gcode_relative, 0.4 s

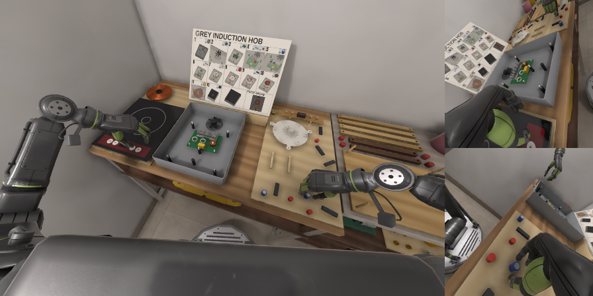R 275 -294 30, 0 0 -100, 26 96 0, 17, tips 15 24 124, 15 69 125, 6 44 74, -10 40 66, -22 39 60. L 418 337 110, 4 -2 -100, -48 88 -3, 37, tips 15 -21 124, 23 -73 125, 7 -72 125, -10 -40 66, -22 -39 60. Base. Head 3 55. Camera 93 3 555, 57 3 -82, 5 -100 0

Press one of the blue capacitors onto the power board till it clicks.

T1 G91 G1 X0.4 Y0.5 Z-0.3 A0.0 B0.0 C0.0 S10.6
T1 M100 (thumb) -0.1 5.6 -0.4
T1 M100 (index) -0.3 -3.8 0.1
